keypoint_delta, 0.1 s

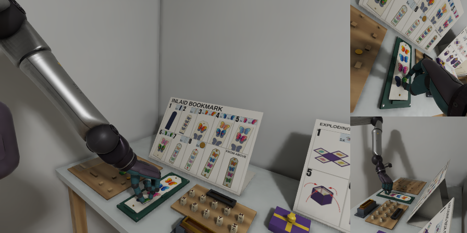R -71 395 513, 7 99 -10, 85 -1 53, 4, tips 15 32 125, 16 60 126, 6 44 68, -10 41 60, -22 41 55. Base. Camera 423, 1 26 96, 100 -4 0

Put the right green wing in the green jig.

R499500501505501503497501498t501500500i500501500m500500502r500499503l500500502 B500500500
